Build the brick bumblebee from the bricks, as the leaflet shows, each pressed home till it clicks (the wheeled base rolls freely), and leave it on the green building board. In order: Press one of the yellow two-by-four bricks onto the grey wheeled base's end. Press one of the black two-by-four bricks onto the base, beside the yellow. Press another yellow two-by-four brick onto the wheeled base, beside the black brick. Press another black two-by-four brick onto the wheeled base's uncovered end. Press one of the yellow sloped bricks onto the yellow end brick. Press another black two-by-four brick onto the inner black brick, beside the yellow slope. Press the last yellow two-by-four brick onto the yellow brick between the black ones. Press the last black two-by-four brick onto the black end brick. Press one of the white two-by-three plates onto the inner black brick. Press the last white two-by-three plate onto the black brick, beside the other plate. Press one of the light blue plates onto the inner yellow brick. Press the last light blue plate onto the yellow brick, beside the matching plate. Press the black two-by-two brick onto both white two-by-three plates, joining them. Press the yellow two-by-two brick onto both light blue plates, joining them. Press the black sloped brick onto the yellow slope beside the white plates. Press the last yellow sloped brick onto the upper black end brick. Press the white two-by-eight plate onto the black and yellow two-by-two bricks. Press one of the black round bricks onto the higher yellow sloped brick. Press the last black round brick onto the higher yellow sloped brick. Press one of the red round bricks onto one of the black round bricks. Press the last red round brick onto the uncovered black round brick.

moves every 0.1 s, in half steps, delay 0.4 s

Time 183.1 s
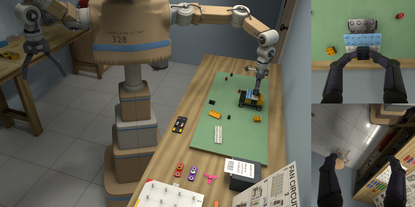C535 R390624476500600500599500516126t500426646i500574647e369552526 L639694560500600499534501594024t500521645i500480645e609602599

L497504501
L500500500
L500496500
L497494501
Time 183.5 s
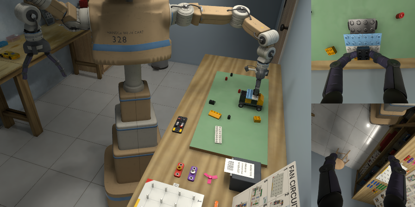C535 R390624476500600500599500516126t500426646i500574647e369552526 L639694560500600499534501594024t500521645i500480645e609602599

L496494500501498498500
hold
L496494500
hold
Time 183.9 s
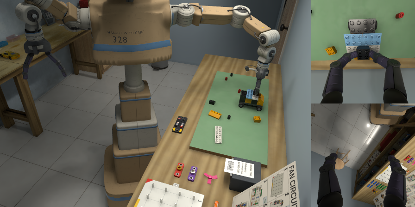C535 R391623476500600500599500516126t500426646i500574647e369552526 L639694560500600499535501594025t500521645i500480646e609602599

hold
hold
hold
hold
